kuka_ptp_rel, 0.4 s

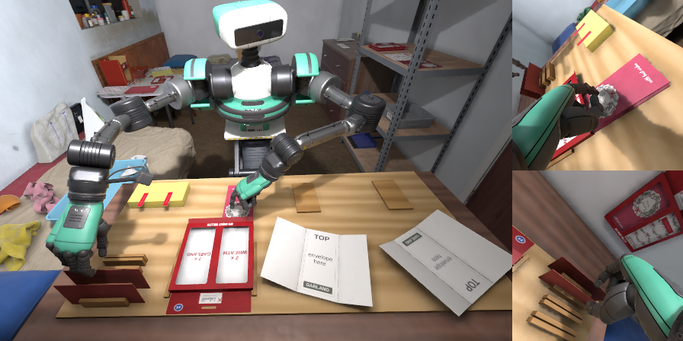R joints 100 37 -76 57 59 -68 18, 742 -321 118, 0 -21 -98, 100 0 0, 15, tips 15 26 125, 15 68 125, 7 44 74, -10 40 66, -22 39 59. L joints 95 32 -85 90 101 -61 -37, 531 -5 41, 7 5 -100, -1 100 5, 0, tips 33 -78 95, 29 -109 121, 5 -40 64, -10 -37 59, -22 -38 54. Torso joints 173. Base. Camera 1010 29 542, -80 -3 -60, 0 100 -5

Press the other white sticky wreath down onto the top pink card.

R: PTP_REL {A1 1.29, A2 -0.01, A3 -2.34, A4 -0.43, A5 1.74, A6 0.69, A7 -0.06}
L: PTP_REL {A1 0.04, A2 0.15, A3 -2.38, A4 -0.26, A5 0.52, A6 2.23, A7 -0.97}
